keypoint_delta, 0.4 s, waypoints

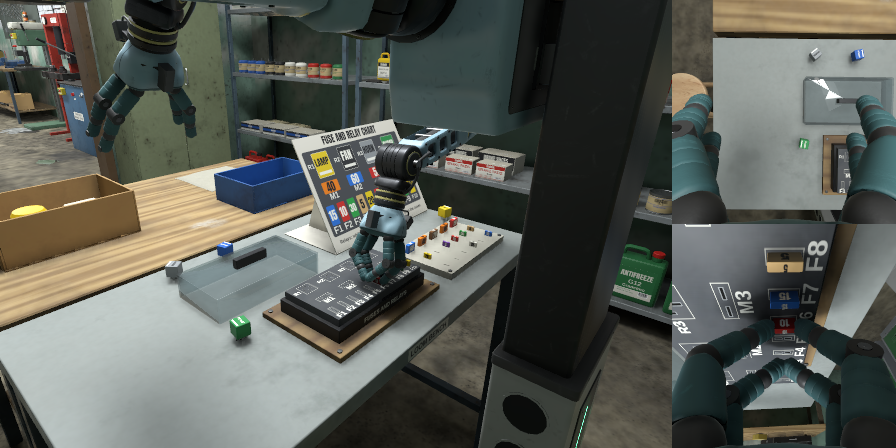R 70 414 737, -22 93 -31, 76 -4 -65, 12, tips 19 -13 129, 19 15 131, -19 5 127, -19 -5 127. L -285 124 664, -34 89 30, 67 0 74, 112, tips 19 66 131, 19 -66 131, -19 -66 131, -19 66 131. Base. Camera 491, 0 38 92, 100 0 0

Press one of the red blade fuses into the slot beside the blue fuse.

R500493500491500508507499493t500494500i500506500m500505500r500495500 L500500500 B500500500
